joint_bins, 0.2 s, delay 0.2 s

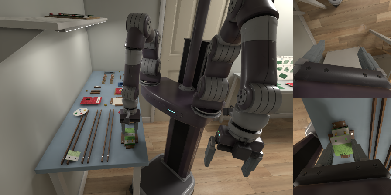R joints -29 18 37 115 -5 10 158, 306 -56 70, 0 -1 -100, 83 -56 1, 51. L joints 41 -2 23 121 0 37 -8, 272 373 219, 1 0 -100, -55 84 0, 94. Torso joints 719. Base. Camera 649 416 586, -60 -64 -48, -75 66 6

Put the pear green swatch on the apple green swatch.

126 134 129 122 127 127 131 122 128 128 128 128 128 128 128 255 128 128 128 128
